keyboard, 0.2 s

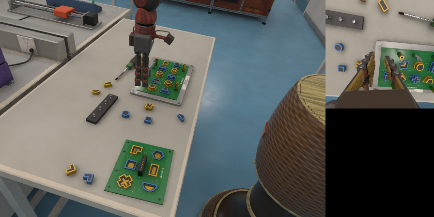R -24 459 693, 1 100 0, 13 0 99, 26. Camera 531, 7 65 76, 99 -11 0

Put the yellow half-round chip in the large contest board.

> a55 f1 s7 q5
